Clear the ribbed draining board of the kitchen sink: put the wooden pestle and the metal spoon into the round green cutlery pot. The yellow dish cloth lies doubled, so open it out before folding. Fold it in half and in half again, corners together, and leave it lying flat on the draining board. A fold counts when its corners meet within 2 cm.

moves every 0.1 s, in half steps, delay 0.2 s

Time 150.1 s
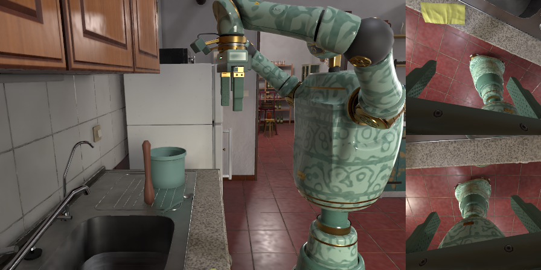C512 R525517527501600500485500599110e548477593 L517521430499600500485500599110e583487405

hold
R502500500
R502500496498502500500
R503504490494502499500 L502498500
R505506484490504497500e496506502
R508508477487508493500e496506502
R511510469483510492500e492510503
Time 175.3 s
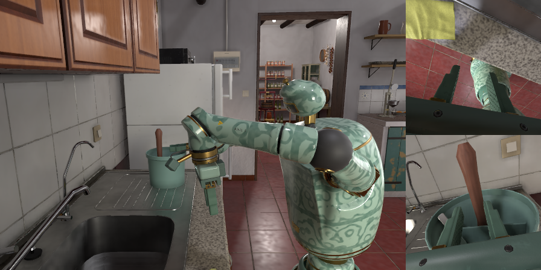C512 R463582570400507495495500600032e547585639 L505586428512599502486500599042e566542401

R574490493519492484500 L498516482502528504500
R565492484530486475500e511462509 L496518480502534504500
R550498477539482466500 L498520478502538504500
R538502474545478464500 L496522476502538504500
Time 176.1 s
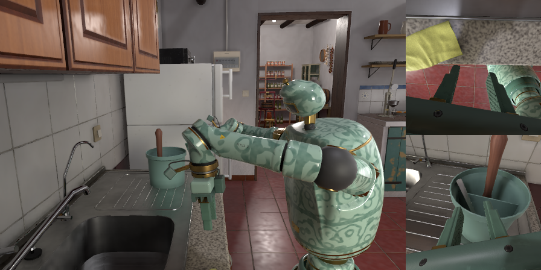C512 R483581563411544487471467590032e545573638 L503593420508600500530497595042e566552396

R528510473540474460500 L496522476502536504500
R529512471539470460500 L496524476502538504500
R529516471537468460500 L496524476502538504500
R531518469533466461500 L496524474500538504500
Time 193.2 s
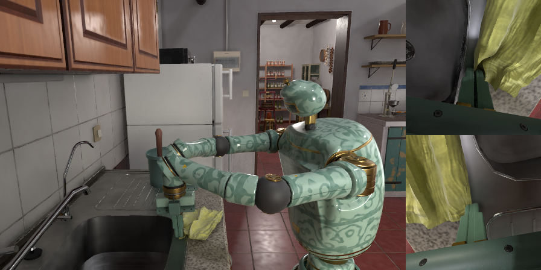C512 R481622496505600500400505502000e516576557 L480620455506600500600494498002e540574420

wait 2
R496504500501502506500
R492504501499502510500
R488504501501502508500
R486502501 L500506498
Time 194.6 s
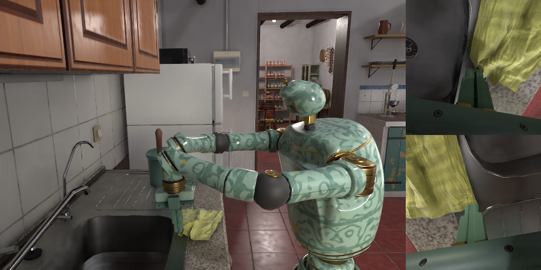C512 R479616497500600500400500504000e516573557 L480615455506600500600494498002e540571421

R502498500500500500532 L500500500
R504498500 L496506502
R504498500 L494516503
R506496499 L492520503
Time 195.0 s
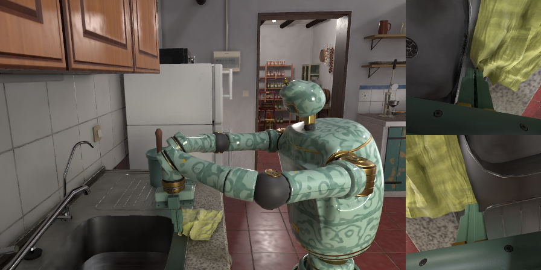C512 R479616496500600500400500504032e516572557 L480616455506600500600494498002e540571421

R506496499 L492518503
L496510500
hold
L500504500
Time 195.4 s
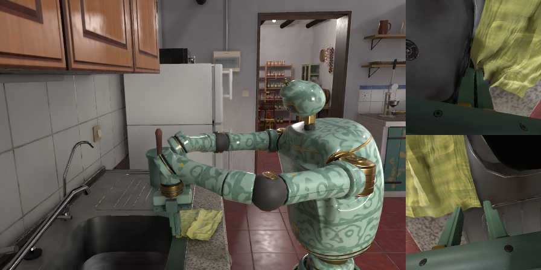C512 R480615496500600500400500504032e516572557 L478619455506600500600494498002e539573423

hold
hold
R500516496500496498503
R497532492
R497534492500496498500
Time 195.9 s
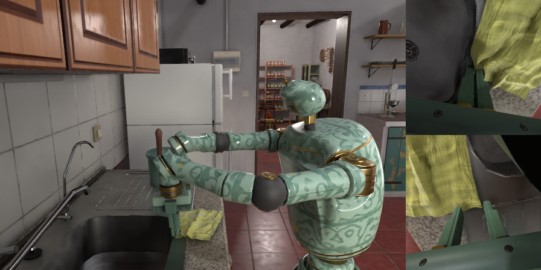C512 R480616496500600500400500503034e516573557 L478619455506600500600494498002e539573423

R500526496
R502514500
hold
hold
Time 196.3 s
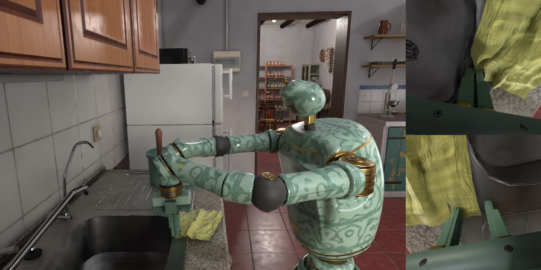C512 R480622495502600500400502501035e516576556 L478619455506600500600494498002e539573423

hold
R500504500500500500465
hold
hold
hold
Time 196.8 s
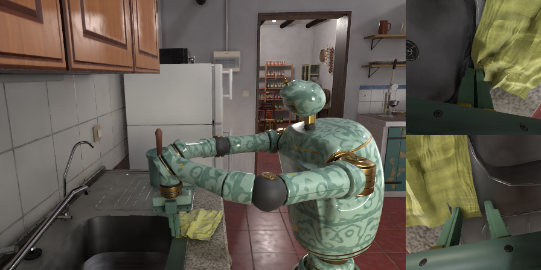C512 R480622495502600500400502500011e516576555 L478619455506600500600494498002e539573423

hold
hold
R506482501501504506500 L510482499501500510500
R516460501499506514500 L518460500502502520500
R532442499500506522500 L534448497501504528500
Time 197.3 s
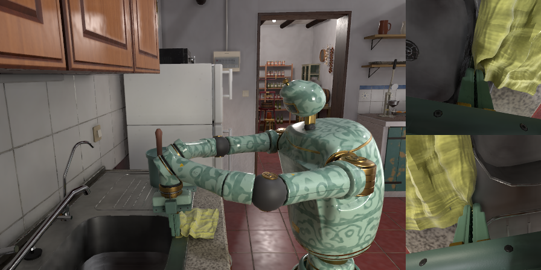C512 R480622495502600500400502501002e516576556 L478619455505600500600495498002e540573421

R546440498501504528500 L546446498501504532500
R556450497501504532500 L556454497501504536500
R562464496501504536500 L560466496502504538500
R566486498501504536500 L562486496501504536500
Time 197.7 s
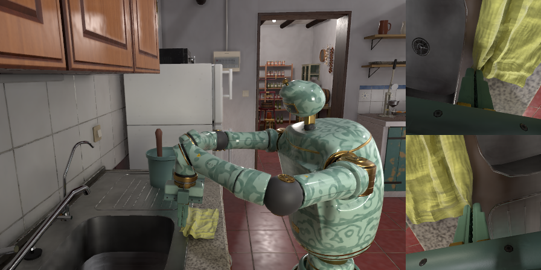C512 R487611494484599501401484504002e515567563 L485608455483599501598517495002e550570406

R564504498501502534500 L562506496503502532500
R558520497503502530500e506484483 L556522497503502528500
R550528495502502526500e506494475 L548528498502502524500e553540463
R540534496502502520500 L536532499502502520500
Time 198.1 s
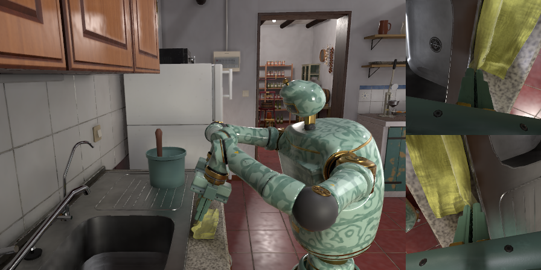C512 R501610493457590503410456506002e516561563 L499608453456590503590544494002e563575393

R532536499501500514500 L528534499501502514500
R524534500501500510500 L522534500501502510500
R518532500501500508500 L518532500501500508500
R512520499 L510520501
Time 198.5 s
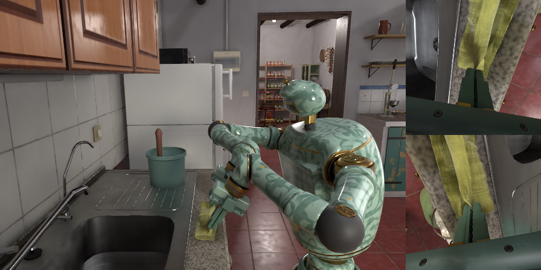C512 R508616492447585504416447506002e517561559 L505614453447585504584553494002e571582389

R504508500500500502500
hold
hold
R502498500500500500524 L502498500498500502524
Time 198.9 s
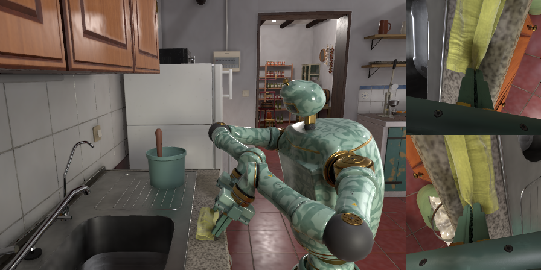C512 R510620492444583504417444506002e517562557 L507618453445583505583555494002e572584388

hold
L500500500500500500500
L500500500
R502498502 L502498500
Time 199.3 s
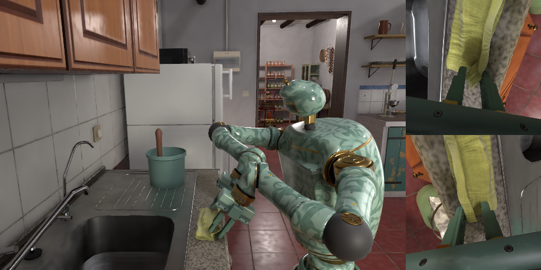C512 R510619492444583504417444506026e517562557 L507617453444583504583556493026e572584388

R514482501499500494500 L510494499
R524462500499504486500 L516488499
R516452503494516474500 L518478500499500494500
R501454506487530469500 L514470499499500486500
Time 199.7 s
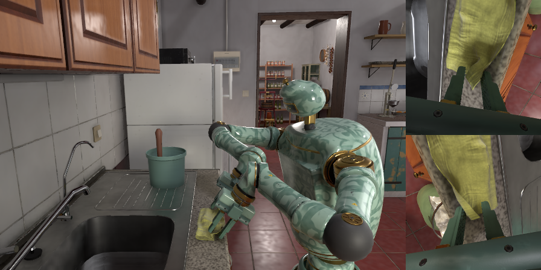C512 R512617492447585504416447506026e518559557 L508617453445583504583556494026e573583387

R489472509485544473500 L506464497498500480500
R487488507484554479500e501488510 L502460496498500476500
R487496507485558485500e501492508 L505458486500498474500
R487500509485558487500e501492508 L510458477500498474500
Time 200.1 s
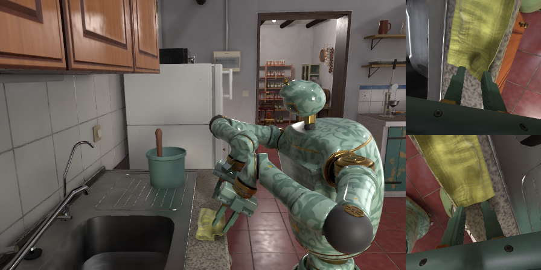C512 R511610493465594507412465532026e518554561 L510610452454589503588546493026e570576389

R489502509485558487500e501490510 L513462469500498476500
R491502507485558487500e499494514 L515466462498498476500
R489500507485558487500 L514466461498498476500
R489498507485558487500 L517464462500496478500
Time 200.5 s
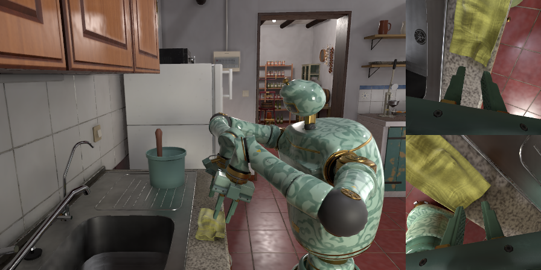C512 R509610495478597508432479570026e518552563 L512602447471596502595529494026e570569389

R488498505485558487500 L517464462500496478500
R488500505485558487500 L517466462498498478500
R486500505485558487500 L513470467498498480500
R486500505485556489500 L511474471498498482500
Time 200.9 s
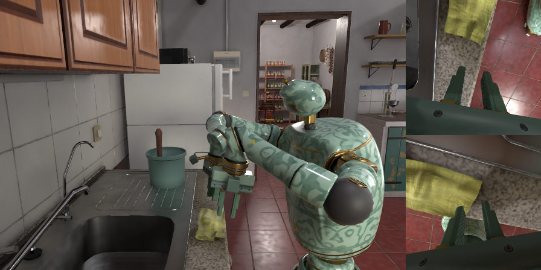C512 R506610496490599504467493594026e518551566 L515595438487599501599513496026e572562389

R490500503487548491500 L510478477499498486500
R492498503489540491500 L508484483499498490500
R496498502493524495500 L505492491
hold
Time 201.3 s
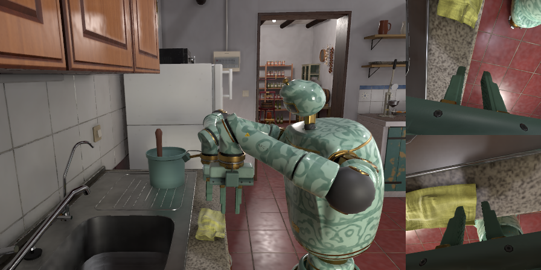C512 R504610497498600496505504600026e518550570 L517590432499600500600501497026e572558390

hold
hold
R506500499502482500506 L501504506500500500506
R510502497502462500500 L499512512
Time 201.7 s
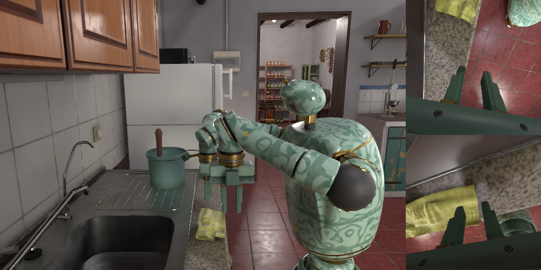C512 R503610497499600495512506599026e518550571 L518589432500600500600500497026e572558390

R514502495502450502500 L497518516
R516502495502444502500 L496522520
R518504494502440502500 L496526526
R518504494502438502500 L495530531
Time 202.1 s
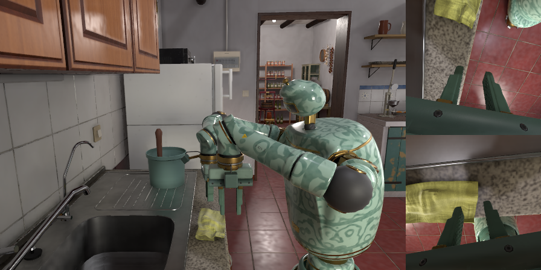C512 R505611496500600496479504598032e517553570 L517593435500600500600500497032e570559391

R518504494502438502500 L495532531500502500500
R516502495502440502500e493530495 L495532531
R516502495502440502500 L495532531
R516504495502440500500 L493532531
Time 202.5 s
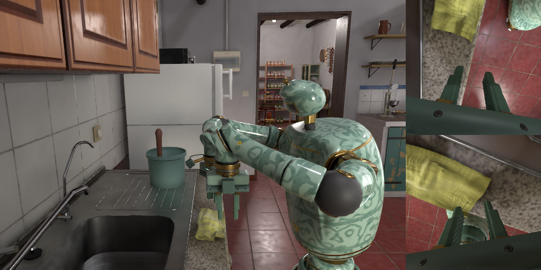C512 R509611495500600497438502579032e516558568 L516600441500600500600500496032e566562393

R518502494502440502500 L495532531
R518502494502440502500 L497530528
R518502494502440502500 L496526524
R516504497502442502500 L496522522
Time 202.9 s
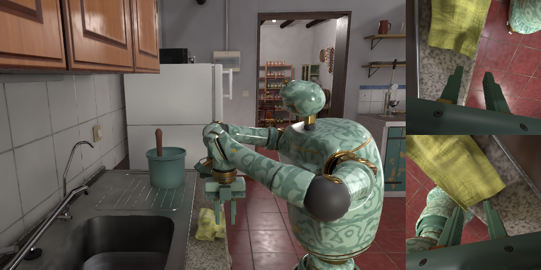C512 R512612493500600499410501544032e515563566 L514607448500600500600500496032e562566395

R514502497502448502500 L497516516
R512502497502458500500 L499512512
R508500497500476500500 L501506508
hold
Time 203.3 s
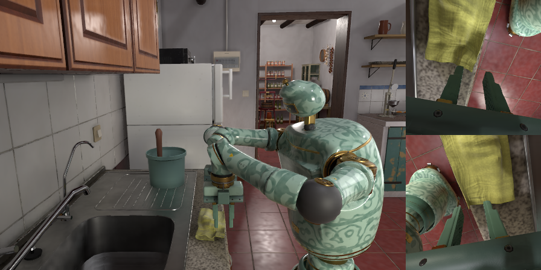C512 R515613493500600500400500507032e515567564 L513611451500600500600500496032e560568397

hold
hold
R504516498500502500490 L498516498498504500496
R506532497500504500500e499528494 L494532499
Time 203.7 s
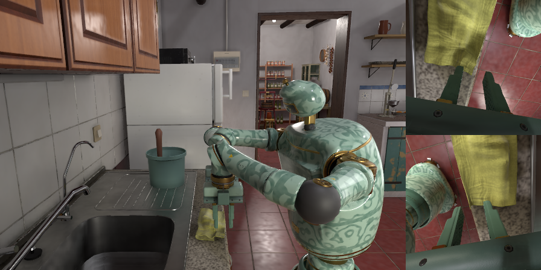C512 R515613492500600500400500504032e515567564 L514611452500600500600500496032e559568397

R506538497500504500500 L494536499500504502500
R504534498500504500500 L498530498
R504528500 L502524500
R502520500 L500518500
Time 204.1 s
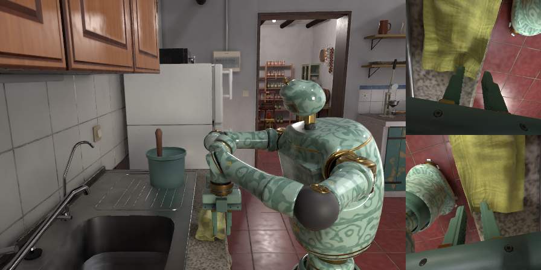C512 R516620492500600500400500506022e515573563 L512618451500600500600500493028e559573397

L500510502
hold
hold
R500504502500500500478 L502502500500500498472
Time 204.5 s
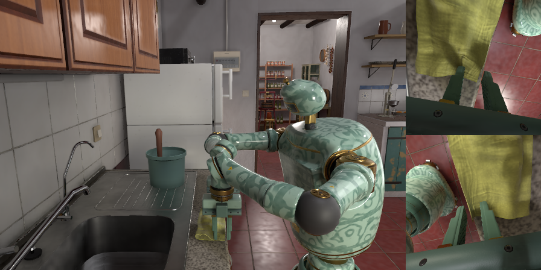C512 R516622492500600500400500507022e515574563 L512620451499600500600501494028e559574397

hold
hold
L500502500
hold
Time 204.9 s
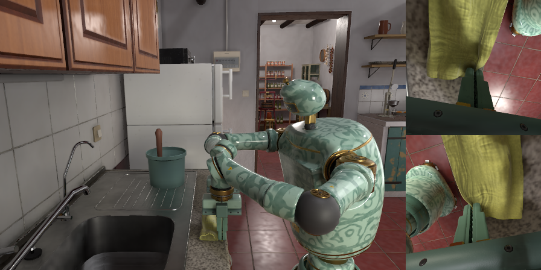C512 R516622492499600500400499507002e515574563 L512620451500600500600500493002e559574397

hold
R492482501500502498500 L490482501500502500500
R478462502500504500500 L476460500500506502500
R458452504501504508500 L456450502499506508500
R446452503501504516500 L442452503499504516500
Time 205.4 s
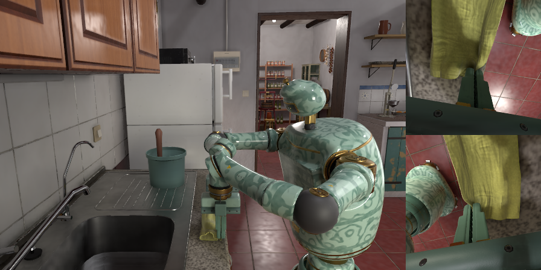C512 R514619492500600500400500508001e515571564 L510617452500600500600501492002e558572398

R436452502502504522500 L434454502502502522500
R438458502502504526500e503478494 L436460502502502526500
R470480501503502536500 L468482501503502536500
R506504501504500546500 L504504502504502546500e542548460
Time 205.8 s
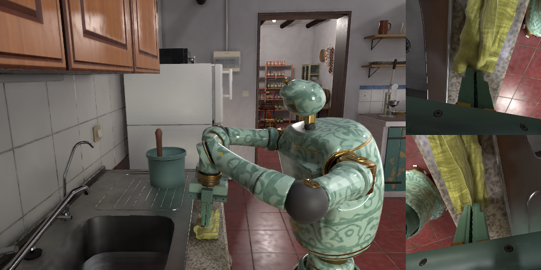C512 R501609493486599502402486511001e516565563 L497607452486599502598514489002e554570401

R532518499504500548500 L530516499504500548500
R538524498504500540500 L538522498504500540500
R532530501503500528500 L532530501503500530500
R526532502502500520500 L526532502502502520500
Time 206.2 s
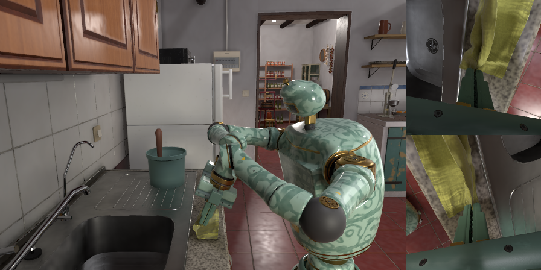C512 R506613492453588505412453509001e517562561 L501611452453588505588547490002e565579392

R522534500501500514500 L522534502501502514500
R518530500501500510500 L520530500501500512500
R510518501501500506500 L512518501
hold
